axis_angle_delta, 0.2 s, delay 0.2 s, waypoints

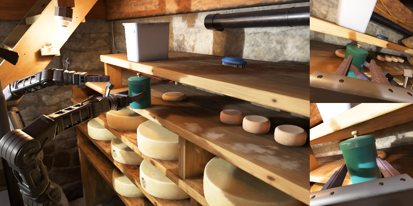R 528 -67 1436, 92 40 0, 40 -92 0, 85. L 424 1 1513, 89 -44 -6, -44 -90 9, 50. Camera -40 -1211 1751, 49 83 -27, 86 -52 -3

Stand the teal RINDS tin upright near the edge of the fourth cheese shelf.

right position: 0.1 0.2 0.0; rotation: 0.87 -0.48 -0.14 0.1; gripper: 3.2
left position: 0.0 0.0 0.0; rotation: -0.79 -0.62 0.00 0.6
